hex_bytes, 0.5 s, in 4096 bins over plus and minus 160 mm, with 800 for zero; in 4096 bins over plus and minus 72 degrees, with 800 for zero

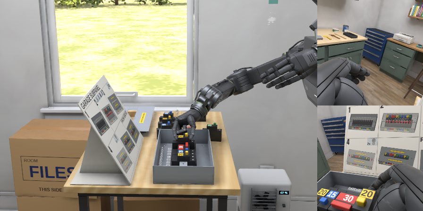R 78 525 1429, -5 68 -73, -100 0 6, 22, tips 14 16 105, 12 63 105, 5 38 53, -8 36 47, -18 35 43. L 289 240 1110, -67 59 45, 59 6 80, 81, tips 13 10 103, 18 -89 104, 3 -89 105, -11 -90 102, -24 -88 86. Base. Camera 619, 0 27 96, 100 1 0

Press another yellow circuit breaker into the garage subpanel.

73A7E58D27FE7FA80FE958008008008008008008008008008008008008008008007FC8087F2800800800000800800800800800800800800800800800800800800800800800800
